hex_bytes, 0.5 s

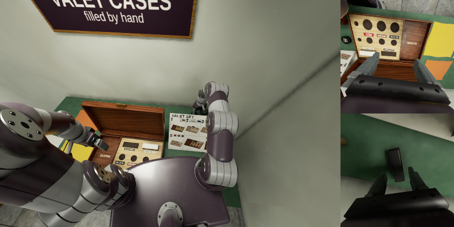R 232 789 560, 0 100 1, -95 0 -32, 59. L -361 544 188, -1 100 0, -98 -1 21, 94. Base. Head -8 55. Camera 1669, 0 82 57, 100 0 0

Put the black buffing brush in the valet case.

8028018598008008005EF800800800800800800000800800800800800
